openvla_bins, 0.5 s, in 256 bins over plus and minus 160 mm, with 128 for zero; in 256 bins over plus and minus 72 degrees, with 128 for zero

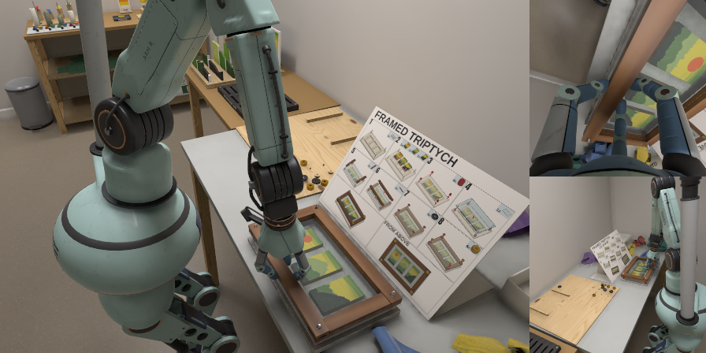R 42 198 777, 9 78 62, 93 -28 22, 33, tips 0 -22 147, 21 14 148, -19 18 148. Base. Camera 1478, -1 -81 -59

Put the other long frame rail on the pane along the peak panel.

128 131 131 127 125 131 33 128 128 128 128 128 128 128 128 128 128 128 128
